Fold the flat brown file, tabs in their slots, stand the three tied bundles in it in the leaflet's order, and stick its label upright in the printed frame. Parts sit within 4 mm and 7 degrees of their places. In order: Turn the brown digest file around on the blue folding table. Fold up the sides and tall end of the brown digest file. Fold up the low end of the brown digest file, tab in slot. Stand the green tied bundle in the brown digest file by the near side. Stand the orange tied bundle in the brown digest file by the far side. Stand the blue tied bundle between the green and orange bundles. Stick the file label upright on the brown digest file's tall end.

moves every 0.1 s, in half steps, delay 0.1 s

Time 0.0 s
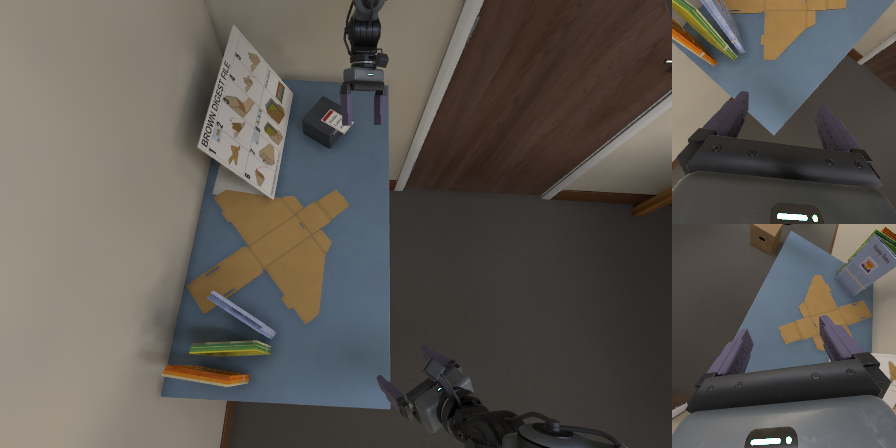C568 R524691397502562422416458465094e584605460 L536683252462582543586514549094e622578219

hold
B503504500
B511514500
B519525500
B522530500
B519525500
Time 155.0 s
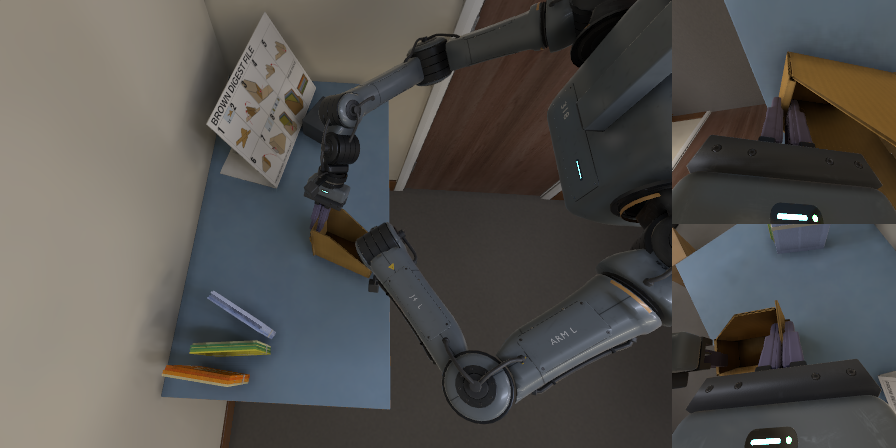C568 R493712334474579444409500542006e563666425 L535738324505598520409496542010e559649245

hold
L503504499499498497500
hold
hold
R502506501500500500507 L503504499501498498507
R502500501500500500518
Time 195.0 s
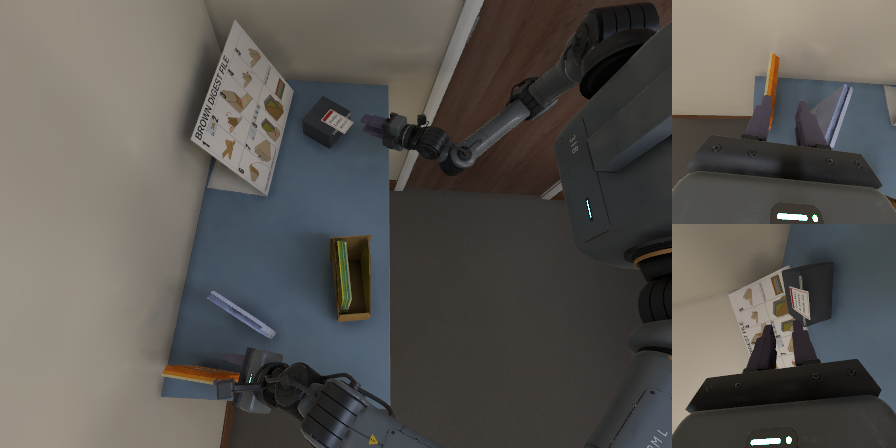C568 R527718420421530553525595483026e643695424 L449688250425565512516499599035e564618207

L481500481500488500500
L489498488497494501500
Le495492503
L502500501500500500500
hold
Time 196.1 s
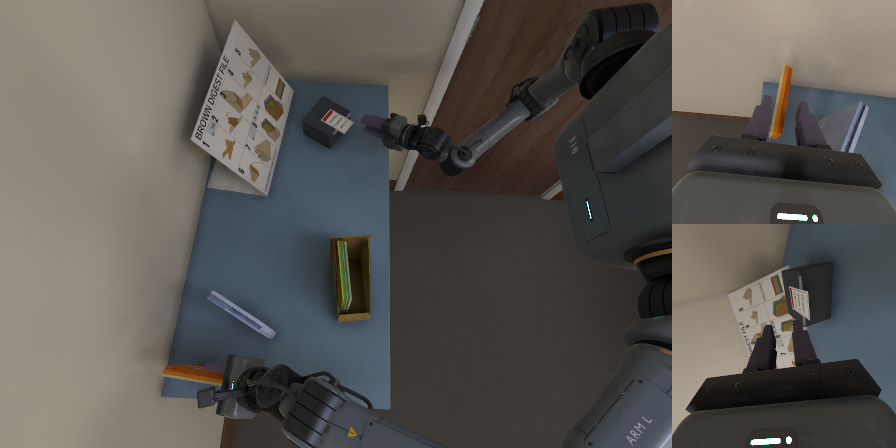C568 R527718420421530554525595483026e643695424 L440691248425565511514500599035e557620215

L463534505
L475530505500502500500
L484526503
L489520501
L494512500
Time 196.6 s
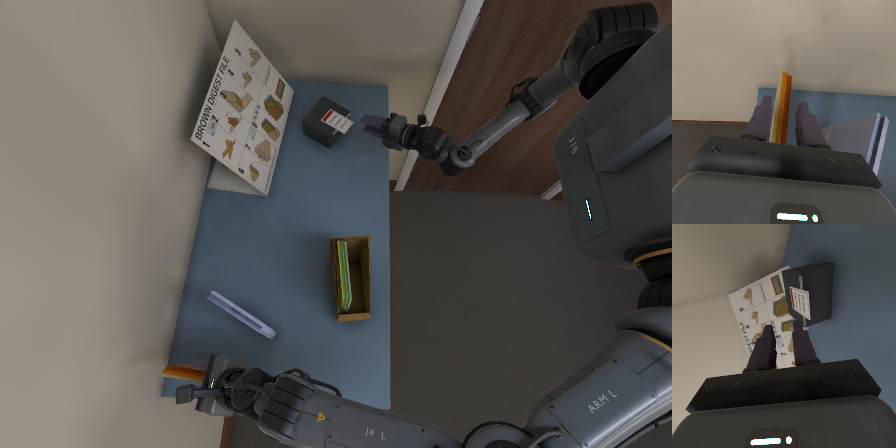C568 R527718420421530553525595483026e643695424 L432700249426566514518500598035e552626224

hold
hold
L501500498500500500464
hold
L500500500
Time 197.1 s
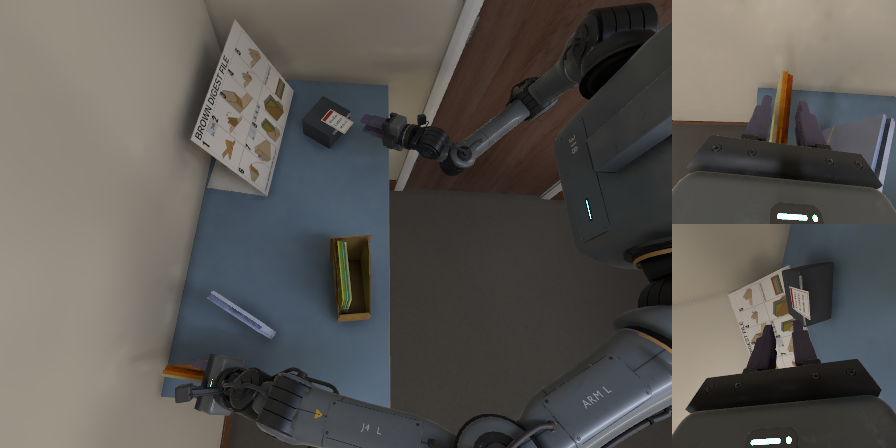C568 R527718420421530553525595483026e643695424 L431701249426566514518500598035e551627224

hold
hold
hold
hold
hold
L504486499
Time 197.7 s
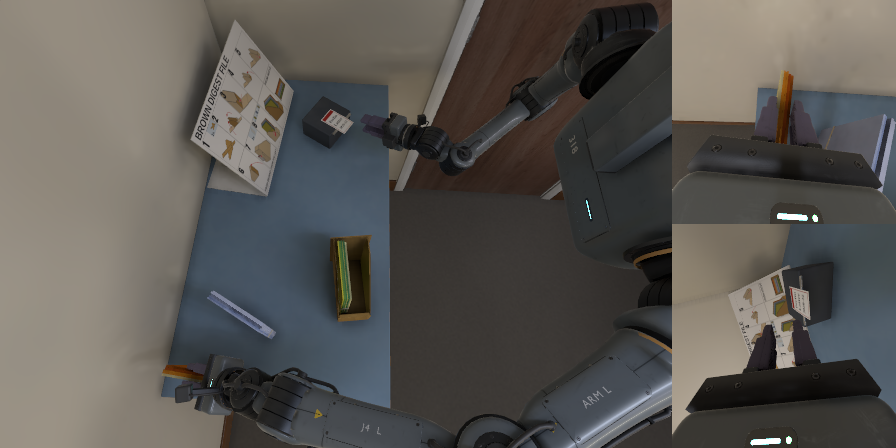C568 R527718420421530553525595483026e643695424 L431701249426566513518500598022e551627224

L513470498
L527452496499502502500
L545442496501506503500
L570448497502516501500
L586458500500526500500
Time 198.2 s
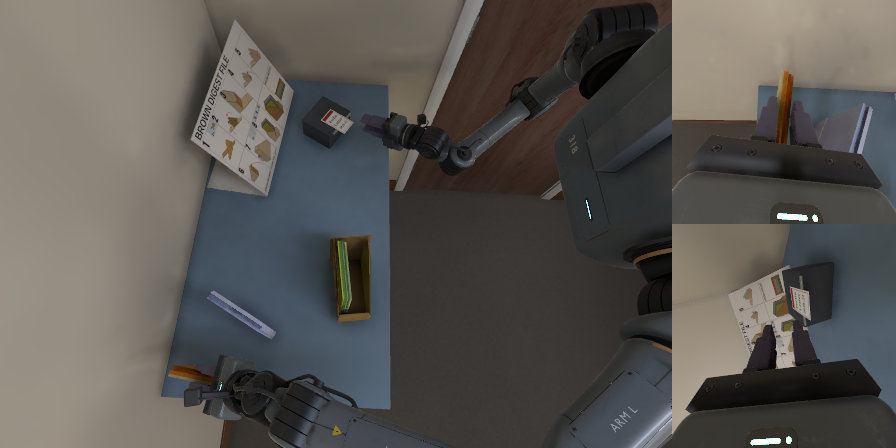C568 R527718420421530553525595483026e643695424 L442690248427566518523500597021e560619211

L592468502499532502500e572474433
L591472506501534503500
L588478507502536501500
L586482507500536500500
L584482508500536500500
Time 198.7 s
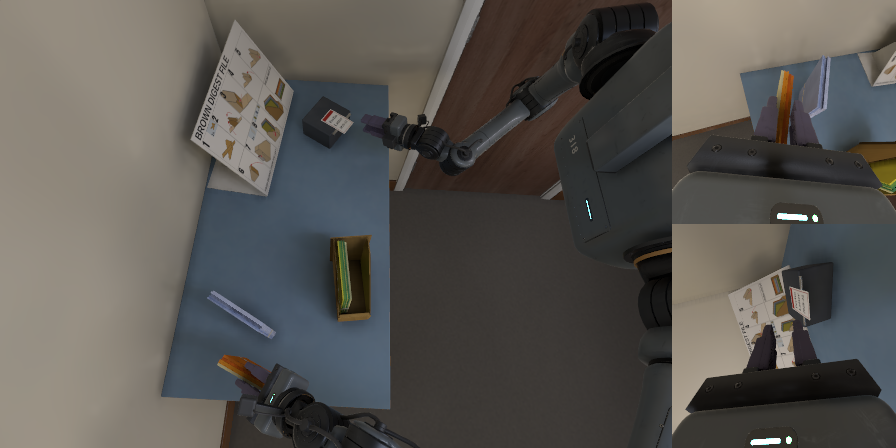C568 R528718420421531553525595483026e643695424 L467683249436566539552500585021e579615196

L581482509501536503500
L579484511501534503500
L579484511500534500500
L578484512500536500500
L576486512502536501500
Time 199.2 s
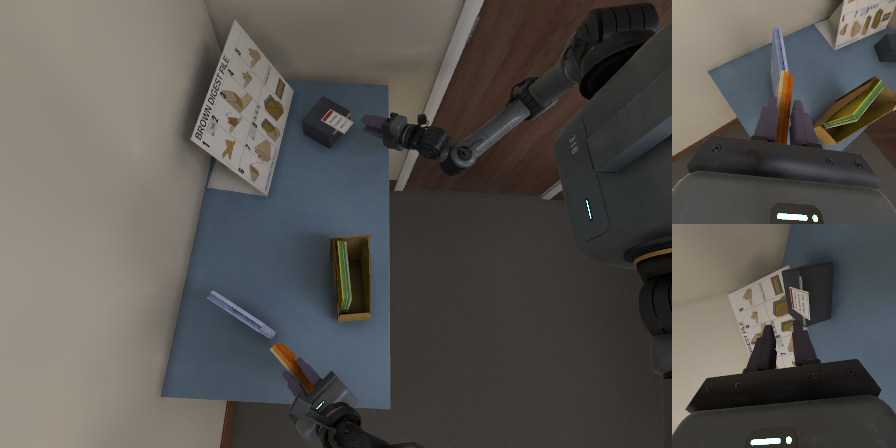C568 R527718420421531553525595483026e643695424 L490679252452566558577500564021e594616189

L574488513502536501500
L573490515501536503500
L570494516499534502500
L572498519500534500500
L567496521502536501500
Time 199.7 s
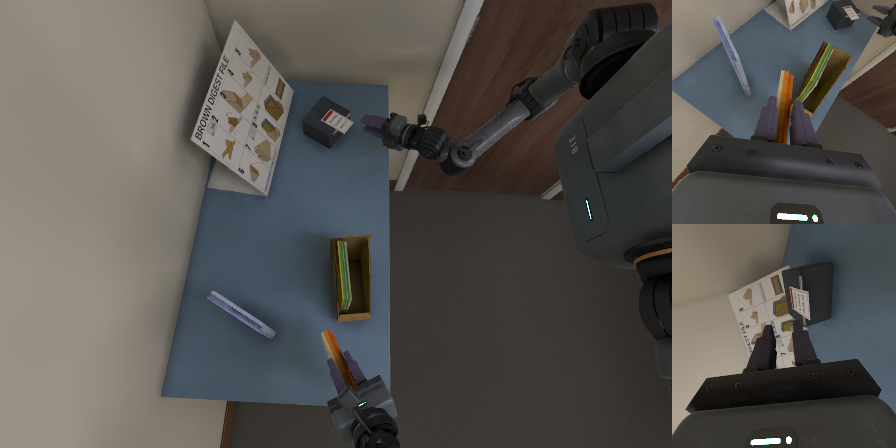C568 R528718420421531553525595483026e643695424 L512678257475566571595500533021e601617186

L562496524502536501500
L552498527500532500500e495490503
L543498529500526500500
L527496528500518500500
L514498528500510500500
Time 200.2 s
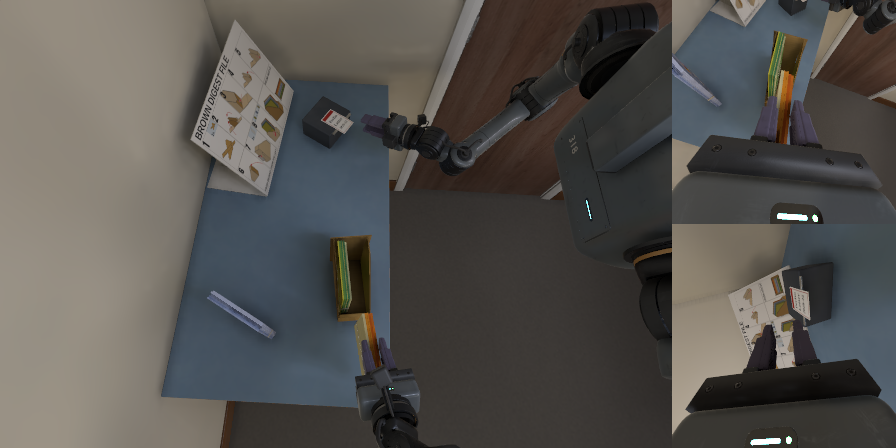C568 R528718420421531553525595483026e643695424 L523678264493566575599500510021e600615186

L505498516
L501498504502502501500
hold
hold
hold
L498498512
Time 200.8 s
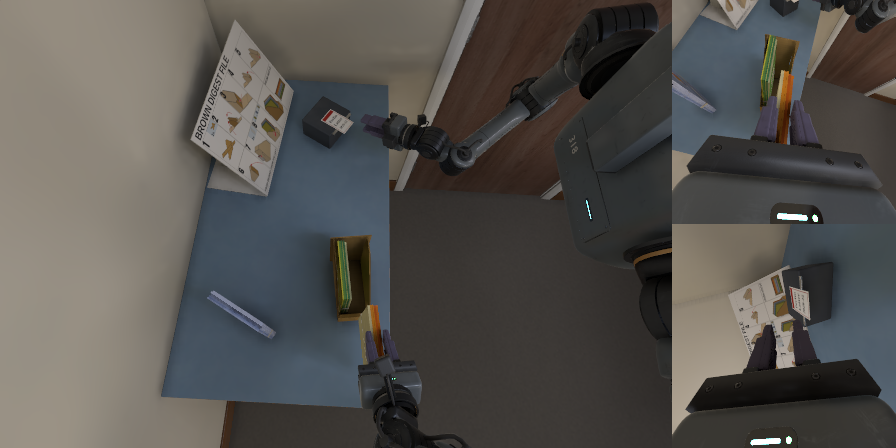C568 R527718420421530553525595483026e643695424 L524678266494565576600500508021e599615187

L498500527
L497500541
L496498553
L493498569
L491498585
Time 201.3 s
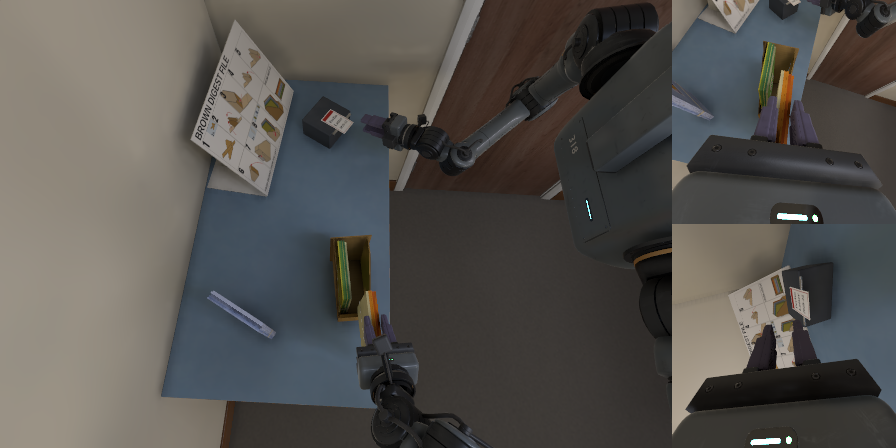C568 R528718420421531553525595483026e643695424 L523678279494565576600500508021e593614189

L491498594
Re500498500 L491498594e437488532
L493500582e443488532
L495502568
L497512547
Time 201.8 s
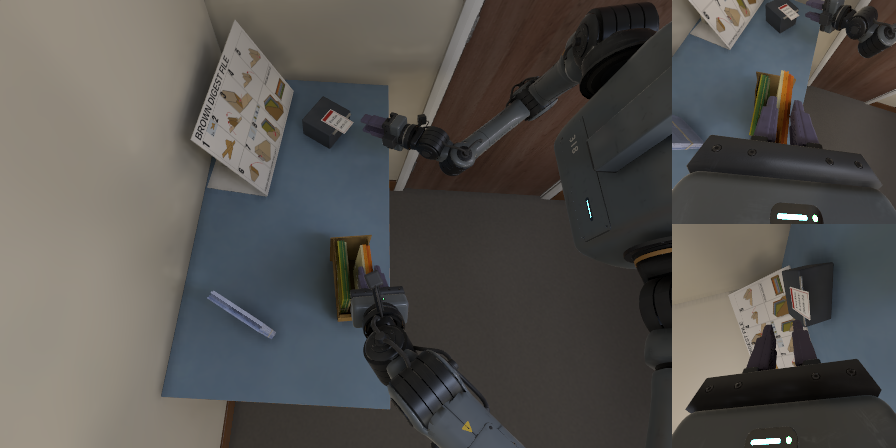C568 R527718420421530554525595483026e643695424 L521679301494565576600500508021e577612197

L500522532
L503536516
L507548504
L506554500
L504552499
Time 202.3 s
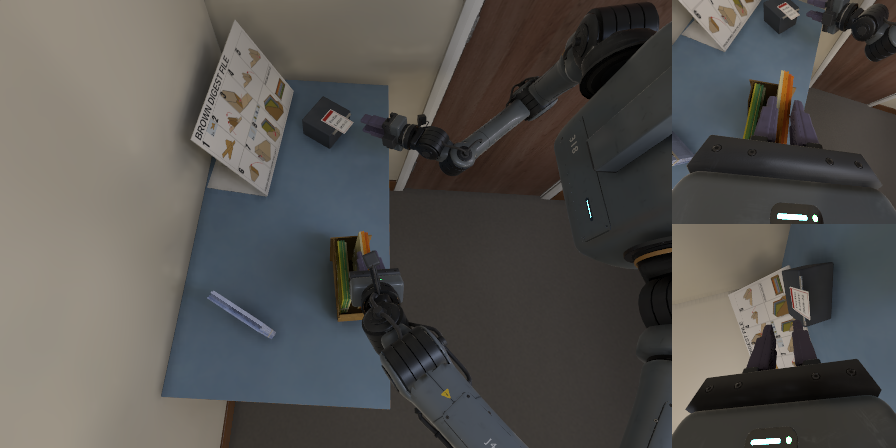C568 R527718420421531553525595483026e643695424 L522689308494565576600500508021e572617200

L501540498
L501532498
L499522497
L501518498498500499510
L500508500500500500508
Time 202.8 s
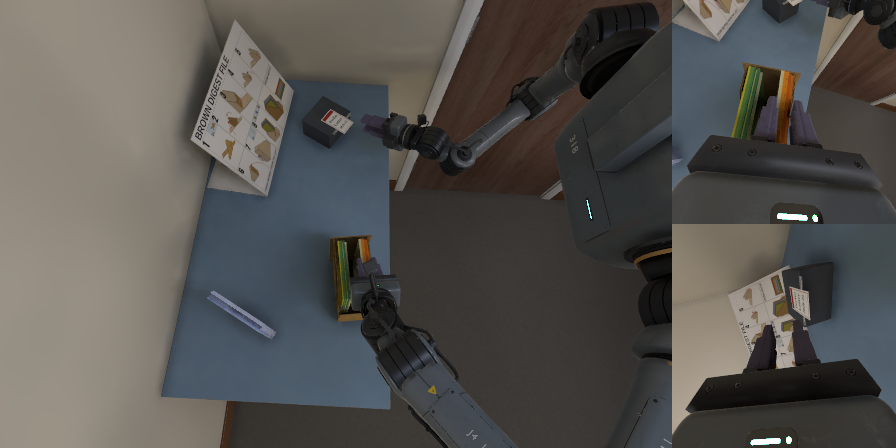C568 R528718420421531553525595483026e643695424 L522699307494565576600500508021e571620202

hold
hold
hold
hold
hold
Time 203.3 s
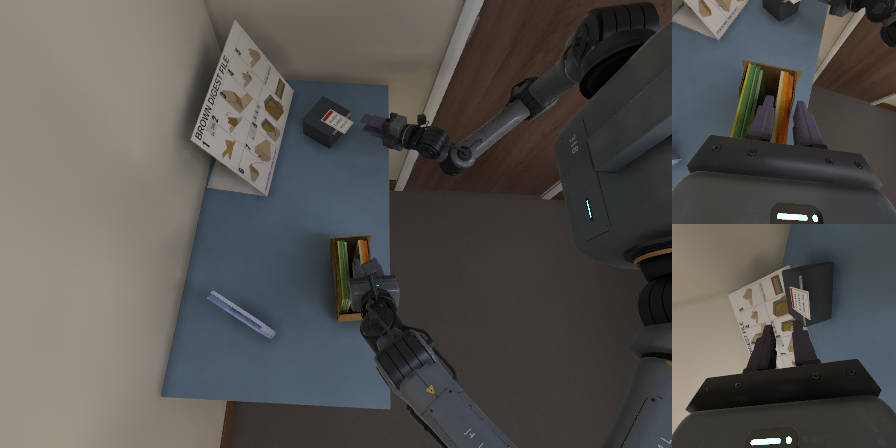C568 R527718420421530553525595483026e643695424 L522700308494565576600500508029e571621202

hold
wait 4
L500486500
L498470499500500500503e502482494
L492470499
L484476499
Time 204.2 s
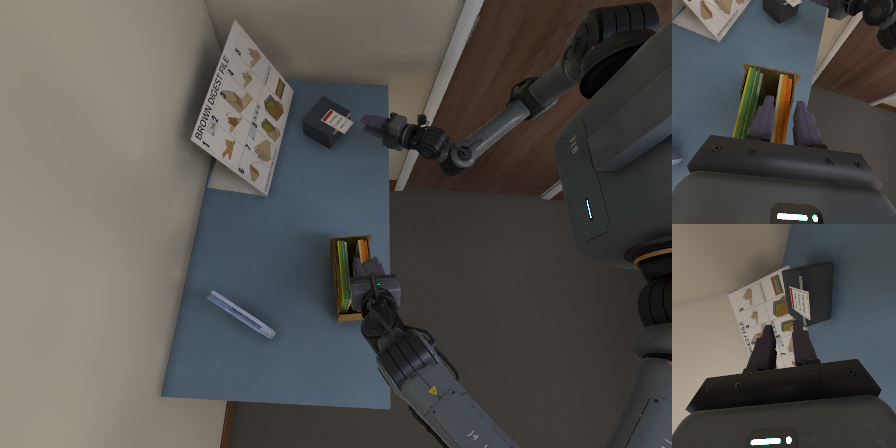C568 R527718420421531553525595483026e643695424 L522696307494565576600500508029e571618201

L466484500
L452492499
L452500499
L463508499
L479512500
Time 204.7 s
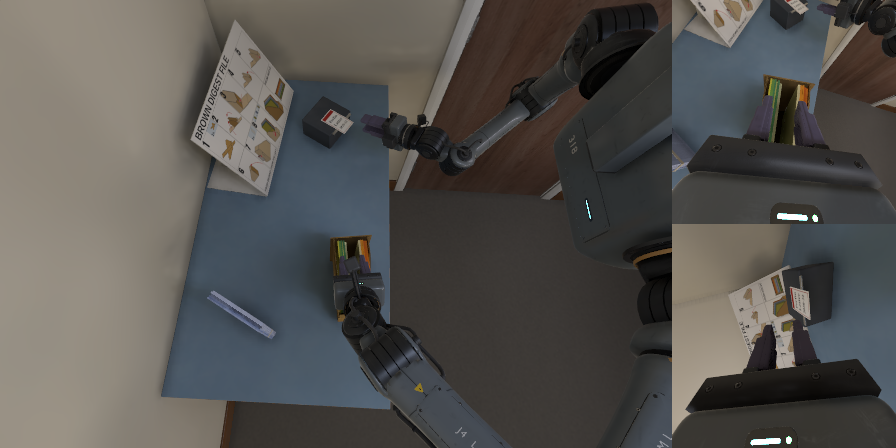C568 R527718420421530553525595483026e643695424 L511694307494565576600500508032e566617205

L494516500
L501520498
L501522498
L500518500
L500514500
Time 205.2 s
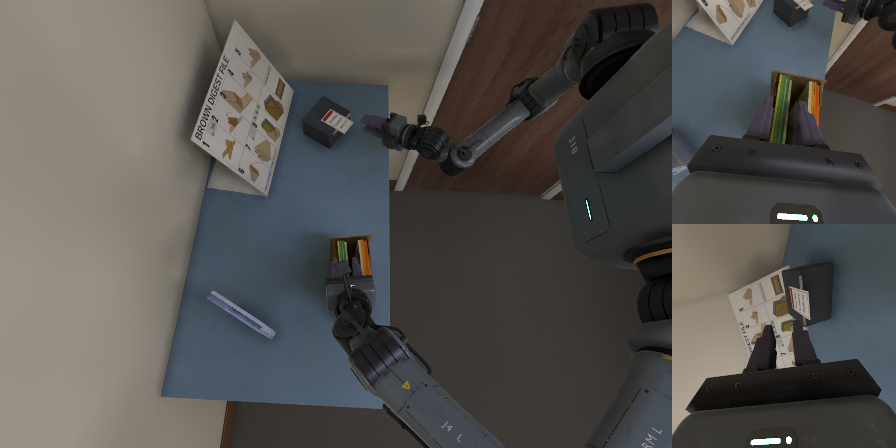C568 R527718420421531553525595483026e643695424 L510698307494565576600500508032e565620207

L500508500
hold
hold
L500500500500500500467
hold
hold
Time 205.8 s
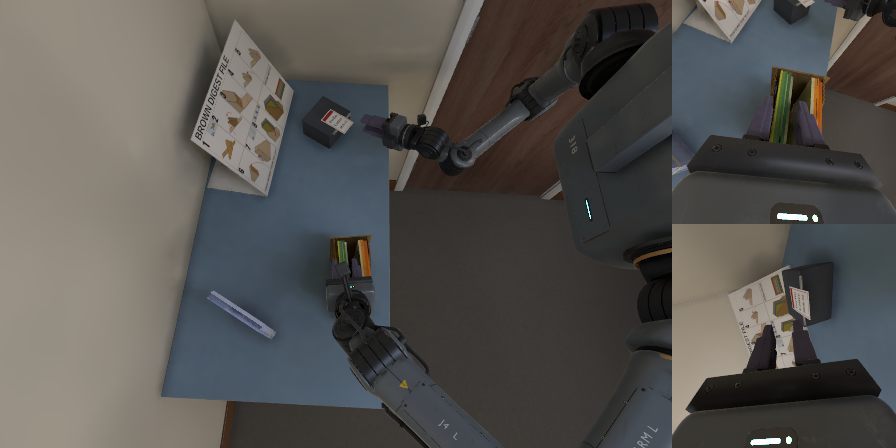C568 R527718420421530553525595483026e643695424 L510700307494565576600500508028e565620207

hold
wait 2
L500498500
L500492500
L500490500
L499490497500500500500
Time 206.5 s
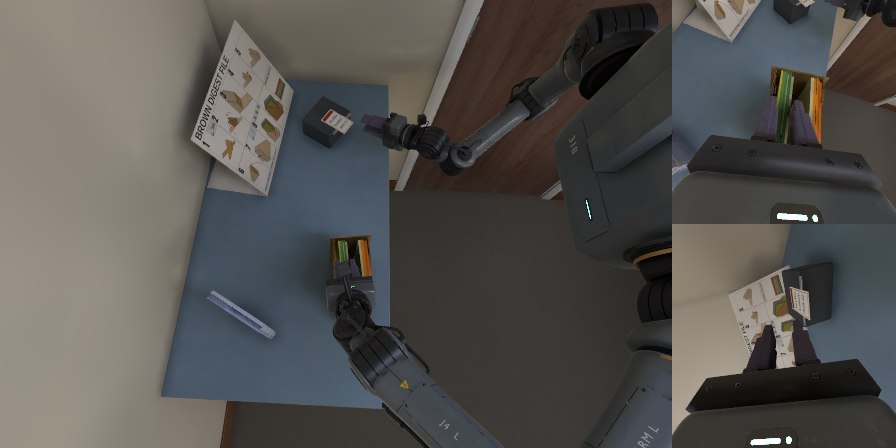C568 R528718420421531553525595483026e643695424 L511699307494565576600500508021e565620207

L499496496
L499500497
L498504499
L500504500
L500502500500500500510
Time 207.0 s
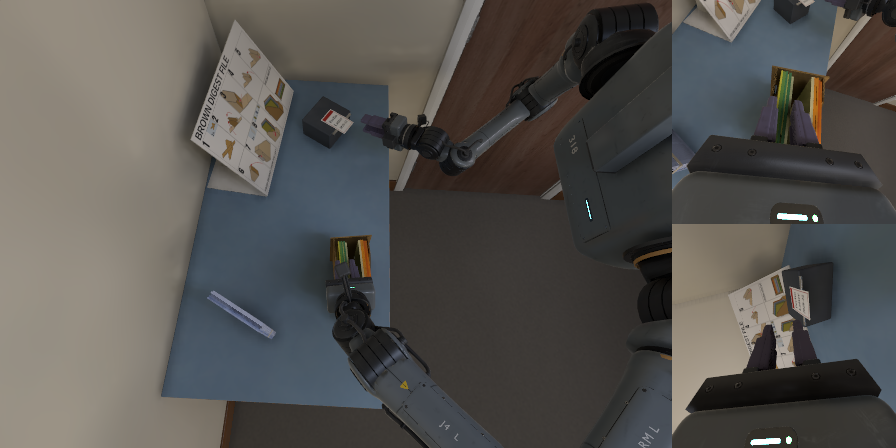C568 R527718420421530553525595483026e643695424 L510700307494565575600500508021e565620207

L500500500500500500508
hold
hold
hold
hold
hold
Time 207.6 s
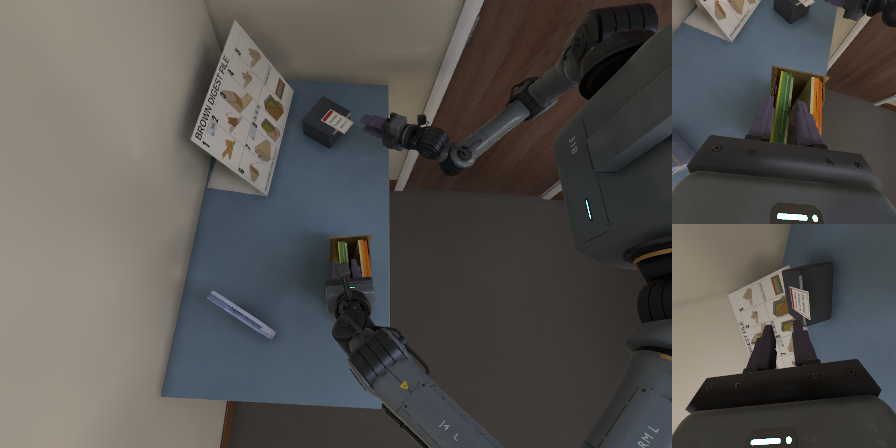C568 R527718420421530553525595483026e643695424 L510700307494565576600500508029e565620207

hold
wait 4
L500468500500500500503
L497442497500498500500e513472492
L483456488500490500500e512478489
L467484479500482500500e509492490
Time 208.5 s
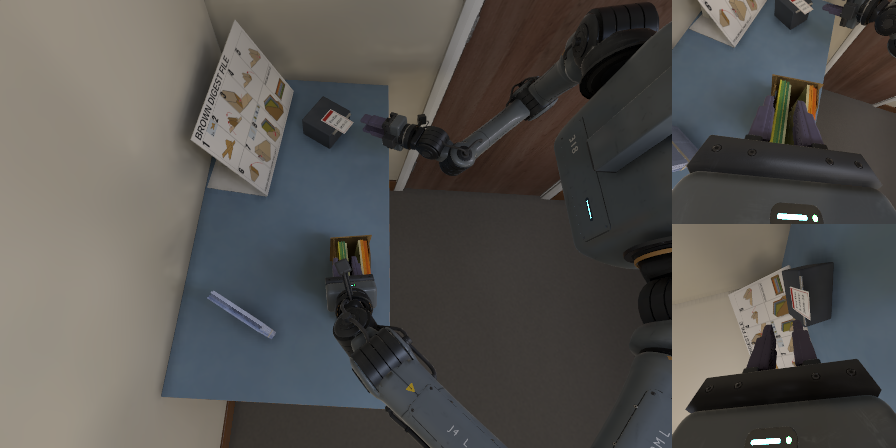C568 R527718420421530553525595483026e643695424 L509691305491565575599500511029e567616205

L451496470500474500500
L439494461500466500500
L434494458498464499500
L434496458498464499500
L434496458500464500500
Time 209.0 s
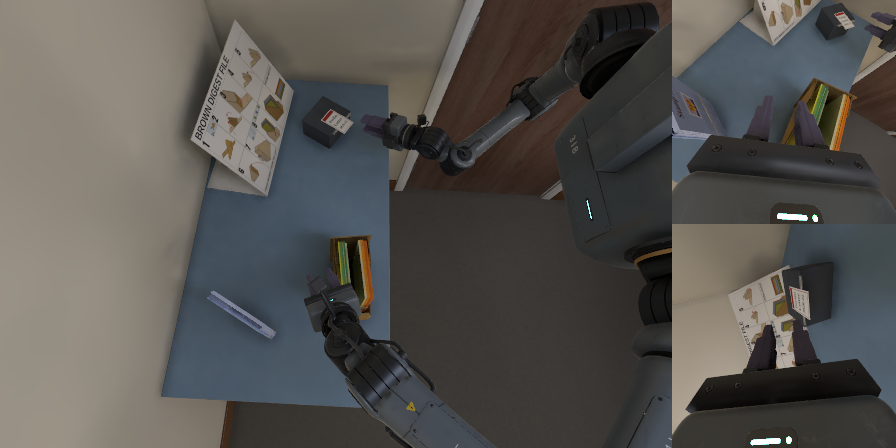C568 R527718420421530553525595483026e643695424 L492690295470566569591500540032e569617203

L436496456500464500503
L434496456498464499500
L434494458498464499500
L436494458500464500500
L438496457500464500500e489494509
